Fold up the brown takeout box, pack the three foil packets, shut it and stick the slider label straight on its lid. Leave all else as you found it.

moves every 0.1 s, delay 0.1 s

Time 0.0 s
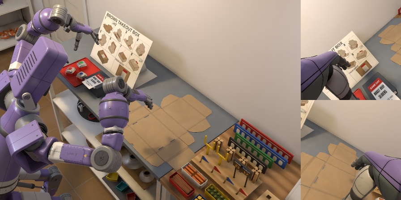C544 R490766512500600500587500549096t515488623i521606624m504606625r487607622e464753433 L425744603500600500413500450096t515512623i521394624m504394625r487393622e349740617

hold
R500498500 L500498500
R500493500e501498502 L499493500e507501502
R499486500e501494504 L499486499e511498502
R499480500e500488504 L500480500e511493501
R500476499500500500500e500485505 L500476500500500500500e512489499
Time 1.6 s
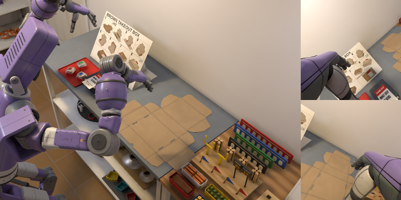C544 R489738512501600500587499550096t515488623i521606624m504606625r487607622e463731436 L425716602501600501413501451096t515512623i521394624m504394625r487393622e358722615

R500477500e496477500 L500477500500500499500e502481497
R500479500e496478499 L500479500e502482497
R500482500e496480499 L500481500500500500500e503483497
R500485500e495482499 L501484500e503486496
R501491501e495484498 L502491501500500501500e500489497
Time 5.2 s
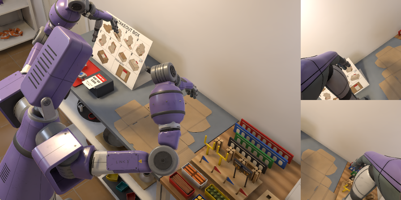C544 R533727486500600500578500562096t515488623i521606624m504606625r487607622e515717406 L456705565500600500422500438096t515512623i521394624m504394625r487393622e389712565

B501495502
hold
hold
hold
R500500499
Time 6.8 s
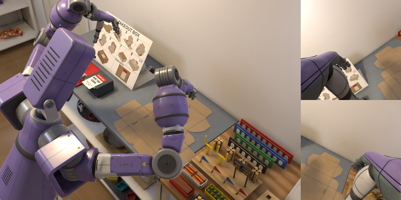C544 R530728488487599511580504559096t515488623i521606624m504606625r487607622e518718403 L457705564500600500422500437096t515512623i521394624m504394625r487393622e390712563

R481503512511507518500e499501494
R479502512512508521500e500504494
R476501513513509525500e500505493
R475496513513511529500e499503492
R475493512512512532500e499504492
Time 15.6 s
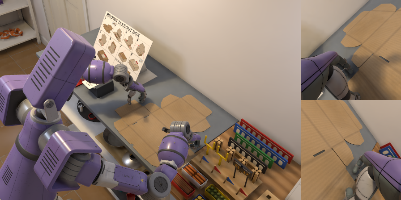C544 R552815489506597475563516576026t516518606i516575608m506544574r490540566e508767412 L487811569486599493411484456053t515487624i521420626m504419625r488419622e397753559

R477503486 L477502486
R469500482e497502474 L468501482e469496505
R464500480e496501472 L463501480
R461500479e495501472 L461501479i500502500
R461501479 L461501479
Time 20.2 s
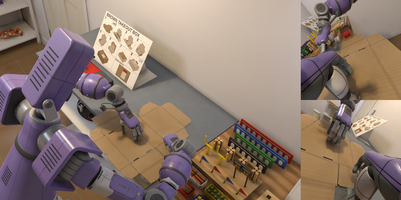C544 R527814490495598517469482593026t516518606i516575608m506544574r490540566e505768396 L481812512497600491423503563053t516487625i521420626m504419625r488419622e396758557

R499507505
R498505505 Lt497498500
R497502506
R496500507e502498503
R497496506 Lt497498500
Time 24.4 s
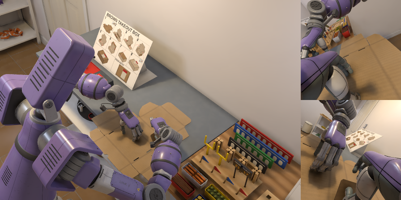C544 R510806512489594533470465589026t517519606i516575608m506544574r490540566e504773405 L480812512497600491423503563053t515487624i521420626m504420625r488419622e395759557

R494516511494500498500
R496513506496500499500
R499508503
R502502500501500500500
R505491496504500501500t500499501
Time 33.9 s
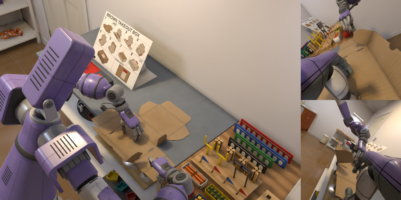C544 R511808455480591536454459579026t517518607i516575608m506544574r490540566e493759364 L481812512498600492423504564052t515487624i521420626m504420625r488419622e396759557

R501518498
R501508500
hold
hold
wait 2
R500499500
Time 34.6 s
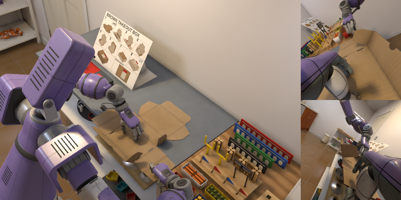C544 R511815454479591535454459579026t517518607i516575608m506544574r490540566e492762364 L481812512498600492423504564052t515486624i521420626m504420625r488419622e396759557

hold
hold
R500500501
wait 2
R498509504
R494517507
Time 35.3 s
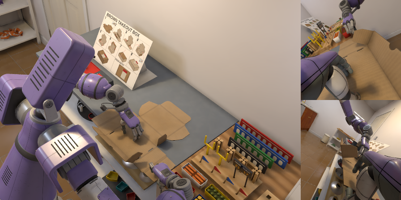C544 R511815454479591535454459579026t517518607i516575608m506544574r490540566e492763364 L481812512498600492423504564052t515486624i521420626m504420625r488419622e396759557

R490514512
R488503515
R489493514
R492485510
R496478506e506487496
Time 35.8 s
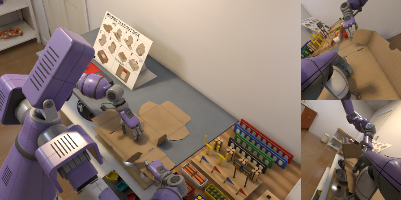C544 R505817460479591535454459579026t517518607i516575608m506544574r490540566e491766366 L481812512498600492423504564052t515486624i521420626m504420625r488419622e396759557

R498472505
R498468507
R496465511t499500500
R493464516
R489465521501499501500t499501499
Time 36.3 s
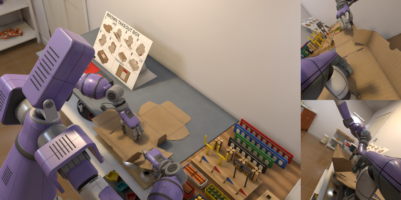C544 R503801464480591535454459579027t517518607i516575608m506544574r490540566e494759365 L481812512498600492423504564052t515486624i521420626m504420625r488419622e396759557

R486468526503499501500
R485473529504500503500
R484478531505500504500
R483484532506500504500e505514520
R482490531507500504500e503515519
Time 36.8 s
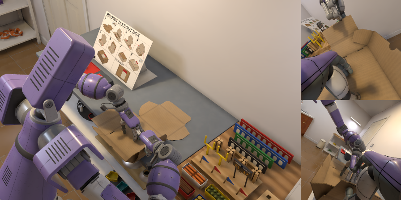C544 R496786479476588541455453576026t516518606i516575608m506544574r490540566e498762372 L481812512498600492423504564052t515486624i521420626m504420625r488419622e396759557

R483495528507500504500
R484499525507500504500
R488500519506501503500
R501501502500501500500t501500500
R515499485494500497500
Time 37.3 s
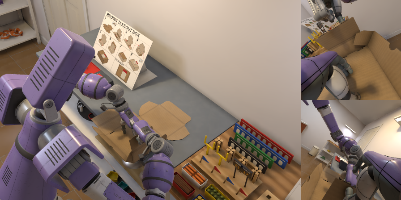C544 R488784491471582550458442570026t516519606i516575608m506544574r490540566e498770381 L481812512498600492423504564052t515486624i521420626m504420625r488419622e396759557

R525494475490500494500
R529488473488500492500 L496510499
R526482478487500492500 L497502500
R519480486489500494500 L499491501
R509487494494500497500t499500500 L501475503t505501501
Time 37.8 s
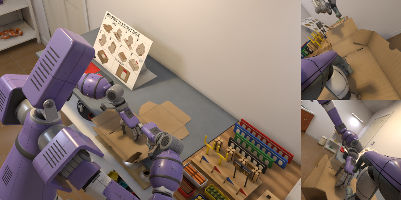C544 R501777478482593532453463580026t517519606i516575608m506544574r490540566e504757377 L481811512498600491423504564053t520487625i521420626m504420625r488419622e395758557

R503495497 L501463506t498500500
R500501499499500500500 L496462508t495499500e495480508
R500501500 L492463510
L491470511t497500499
L493478509
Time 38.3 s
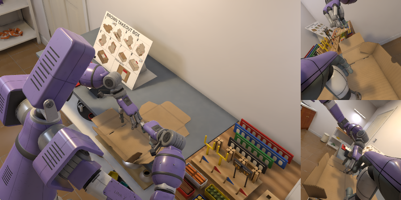C544 R502776477483594530452466581026t516519606i516575608m506544574r490540566e504756377 L479792517499600490423505563052t516487625i521420626m504420625r488419622e392749561

L496487505
hold
hold
L500501500
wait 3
R499501500
hold
hold
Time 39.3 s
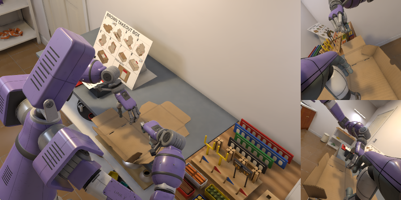C544 R501776478483594530452466581026t516519606i516575608m506544574r490540566e504756377 L478789518499599490423505563053t516487624i521420626m504420625r488419622e391748562

hold
Rt500499502i500501502m500500501
Rt502495508i500507510m499501511r500499505
Rt501486516i501519517m498514535r499502526
Rt499476516i502524514m498537547r498529551
Rt499475508i504518506m499557537r498557549
Rt500484501i504508501m500542518r499558528
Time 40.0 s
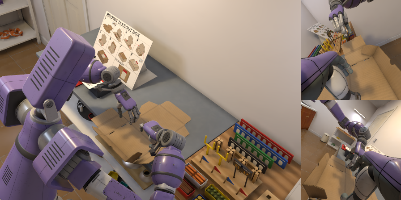C544 R501776477483594530452466581055t517505622i517595624m505556609r489542594e504756377 L478789518499599490423505563053t516487624i521420626m504420625r488419622e391748562

Rt499492498i503505499m500525502r499541505
Rm500512499r500516498
Rr500509499
hold
Lt500501500i500498500m500502499
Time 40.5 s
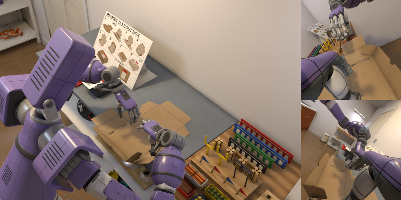C544 R501776477483594530452466581096t515487623i521606624m504605625r488606622e504756377 L478789518499599490423505563053t516487624i521420626m504420625r488419622e391748562

Lt499507501i498491501m500516492r500509497
Lt499516501i496482500m501529477r501530483
Lt500520500i495482499m502532460r502538463
Lt500518498i496484497m502521460r502529453
Lm501508477r502511462
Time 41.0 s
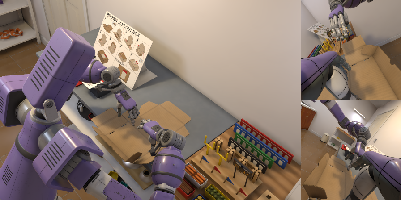C544 R501776477483594530452466581096t515487623i521606624m504606625r488607622e504756377 L478789518499599490423505563064t515505625i517401626m505453593r489455595e391748562

Lm501503491
Lm500500495
hold
Rt500508502i500494501m500498500r500497500 L499500499t500498501i500502501
R497501506498500499500t500513502i500488501m500492500r500492500 L493499497498501498500t500493502i500507502
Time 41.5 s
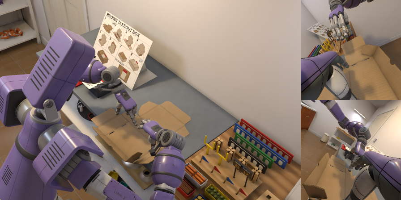C544 R501776477483594530452466581096t515487623i521606624m504606625r488607622e504756377 L477789518499599490423505563072t515512623i515394624m506457575r490460566e391748562

R493502514495500498500t500516501i500485501m500488500r500488500 L484499494497501495500t500489501i500511501
R488504522492500498500t500512500i500488500m500488500r500489500 L475499490495501493500t501488501i500512501
R486505525491500498500t500510500i500488500m500488500r500489500 L471499488493502491500t501491499i500508499
R485505528490501497500i500490500m500488500r500489500 L467499487492502490500t500492495i500509491
R483506531489501497500t500506500i500495500m500489500r500489500 L465499485492502490500t500490488i500511484
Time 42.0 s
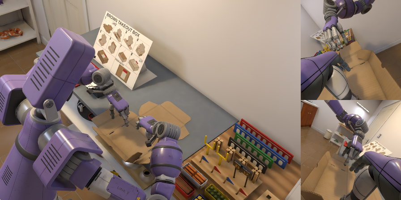C544 R497778485485597520452475584068t515506624i521587625m504591625r488592622e508759388 L469788514508598483425517564051t515498625i515409626m506456574r490460566e378749562

R483509531489501497500t500504500i500497500m500495500r500496500e508500545 L464499485492502489500t501489483i501511483
R484514529490501497500t500503500m500497500r500496500 L464499485492502489500t501491486i500505491
R486520526493500498500i500498500 L463499484492503489500i501503497
R488526521496500499500t500510499i500493499m500496499 L463499484492503489500t499496497i500502499
R491530516t500500499i500499500m499500500 L464499485491502489500t500497500i501504498m500500499r500500499
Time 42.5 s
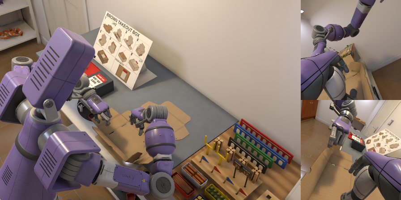C544 R490784500489599502452493587054t515512625i521580625m504581625r488582622e511761409 L450787506526591469434540563029t516484607i516423608m506456574r490460566e353746558

R492531512t500499500i500502500m499500500 L466500485492502490500t500499500i500501500m500500501r499500500
R495531508t500496500 L469502488493501490500m500500501
R497529505 L473504491493500490500
R499523503m501500500 L482505495494499492500
R499514501 L494505499497499495500m500500499r501500500
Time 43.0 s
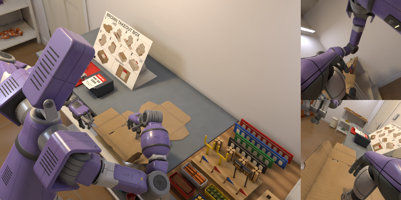C544 R486802506490599500452495588052t515513624i521580625m503580625r488581622e507769414 L432788498542579455445562556026t516482607i516425608m506456575r489460566e336733551

R500507500 L501505503499499498500e497508498
R500505500 L502506504499498499500e495511496
R501505500 L501507505499497499500e494510495
R500505500 L501507506499496499500e494510494
R500505499 L501506505500497499500e495508495
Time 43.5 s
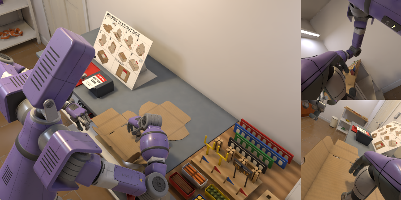C544 R486805506490599501452495588052t515513624i521580625m504580625r488581622e506770414 L432790499546576455445565553026t516482607i516425608m506456574r490459566e335737550

R500505500 L502506504500497499500e495509495
R501505500 L502506503499497499500
R500505500 L502506504499497499500
R500507500 L506512510499494499500e494520490
R500511500 L512522517499490498500e492538481
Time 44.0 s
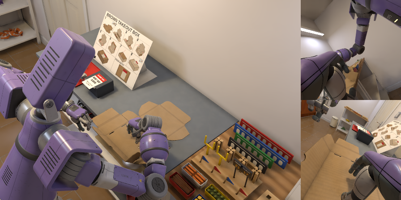C544 R486808506490599501452494588052t515513624i521580625m504580625r488581622e505771413 L433794502551574457443567548026t516482607i516425608m506456574r490459566e332744547

R500512500 L514526519498488498500e492545475
R500511500 L514525519498489498500e495543474
R500511500 L512521516499490498500e498535476
R500513499 L510518513499491498500e500529479
R499514499t499501501 L507511509e500517487
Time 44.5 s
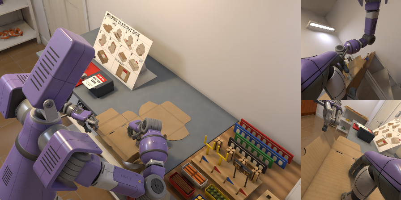C544 R486812507490600501452495588053t516512624i521580625m504580625r488581622e504772413 L441806512561571465438571535026t516482607i516425608m506456574r490459566e329765534

L503504504500498500500
L502500502
hold
Rt499502501
L506493507500501500500
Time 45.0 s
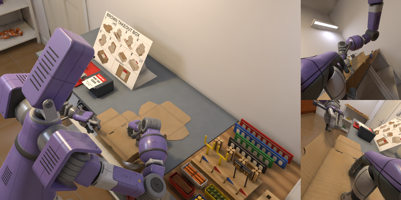C544 R486812507492600500452496588053t516512624i521580625m504580625r488581622e504772414 L442808513563571467437571532026t516482607i516425608m506456574r490459566e330767532

L512487514500502500500e508501508
Rt499502501 L519486517500503500500e515505512
L524489517500504500500
L528493513500506500500
Rt499502501 L531497506500507500500
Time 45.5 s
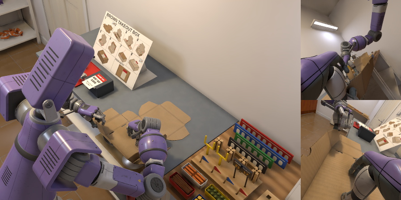C544 R486812507492600499452497588052t515513624i521580625m504580625r488581622e505772414 L450802519561571464439571536027t517482607i516425608m506456574r490459566e339770539

L530499497500507500500
L528500488500507500500t499499500
Rt498503500 L522500481500507500500
L518500476500508500500t499499500
L511500473500508500500e517505503
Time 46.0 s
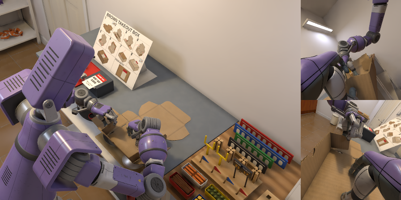C544 R486812507492600499452497588053t515513625i521580625m504580625r488581622e505772414 L462802515556571457444571543026t516482606i516425608m506456574r490459566e352776542

L503500473500508500500
L498500475500507500500
Rt498503500 L495500478500506500500
L494500483500505500500t501500500
L493500485500504500500
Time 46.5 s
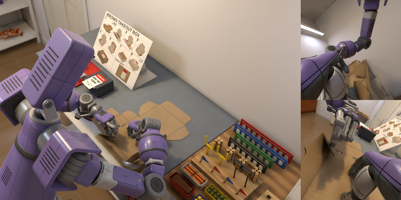C544 R486812507492600499452497588052t515513624i521580625m504580625r488581622e504772414 L463802501550571450450571550026t515481606i516425608m506456574r490459566e357778542

L498500500500501501500
L505499517501497501500t501501500
L510497529501494502500t501501500
L511497532501493502500
L509498536504494505500e503486513
